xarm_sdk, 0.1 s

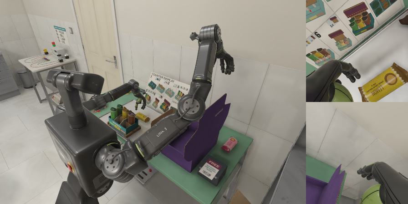R 601 -258 1381, 0 0 -100, 98 -19 0, 96, tips 15 -12 123, 21 106 124, 4 106 125, -13 107 122, -28 104 102. L 615 335 909, -35 -1 -94, -94 -1 35, 55, tips 15 -12 124, 24 -82 126, 7 -82 125, -10 -40 66, -21 -39 60. Base. Camera -162 -596 1732, 60 60 -54, 70 -72 -2
right.set_servo_cartesian([600.8, -258.4, 1381.4, 179.9, -0.1, 79.0])
right.set_gripper_position(850)
right.move_thumb(15.0, -12.0, 123.1)
right.move_index(21.1, 105.6, 124.2)
right.move_middle(4.0, 106.3, 125.3)
right.move_ring(-12.5, 106.7, 121.6)
right.move_little(-28.1, 104.4, 102.2)
left.set_servo_cartesian([614.7, 334.5, 908.7, 159.4, -0.3, -89.1])
left.set_gripper_position(491)
left.move_thumb(15.0, -11.6, 124.4)
left.move_index(23.9, -82.2, 125.6)
left.move_middle(6.8, -81.9, 125.2)
left.move_ring(-9.7, -40.4, 66.1)
left.move_little(-21.4, -39.1, 59.7)
base.move(0.0, 0.0, 0.0)

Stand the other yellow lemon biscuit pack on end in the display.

right.set_servo_cartesian([601.5, -258.6, 1380.9, 179.9, 0.0, 79.0])
right.move_thumb(14.9, -12.0, 123.1)
left.set_servo_cartesian([614.1, 335.1, 904.3, 159.8, -0.1, -89.1])
left.set_gripper_position(543)
left.move_thumb(15.0, -6.6, 124.4)
left.move_index(23.9, -87.2, 125.6)
left.move_middle(6.8, -86.9, 125.2)
left.move_ring(-9.7, -40.5, 66.2)
left.move_little(-21.3, -39.1, 59.8)
base.move(0.0, -0.1, 0.0)
